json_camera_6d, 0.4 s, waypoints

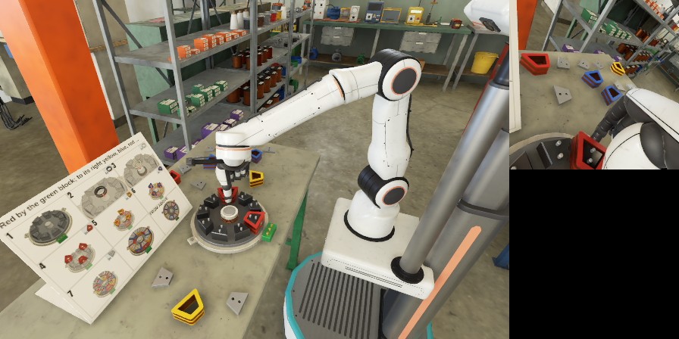R -91 74 929, -1 82 57, -11 -57 81, 28, tips 21 32 176, 21 98 178, 9 64 89, -14 60 79, -31 60 72. Base. Camera 660, 0 -81 -58
{"arm": {"position": [-0.091, 0.074, 0.929], "rotation": [-0.994, 0.053, -0.100, -0.112, -0.572, 0.813], "gripper": 0.028, "thumb": [0.021, 0.032, 0.176], "index": [0.021, 0.098, 0.178], "middle": [0.009, 0.064, 0.089], "ring": [-0.014, 0.060, 0.079], "little": [-0.031, 0.060, 0.072]}, "base": [0.000, 0.000, 0.000]}

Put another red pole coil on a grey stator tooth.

{"arm": {"position": [-0.091, 0.080, 0.933], "rotation": [-0.994, 0.051, -0.102, -0.113, -0.572, 0.813], "gripper": 0.013, "thumb": [0.023, 0.056, 0.171], "index": [0.025, 0.074, 0.171], "middle": [0.009, 0.064, 0.089], "ring": [-0.015, 0.060, 0.079], "little": [-0.031, 0.060, 0.072]}, "base": [0.000, 0.000, 0.000]}
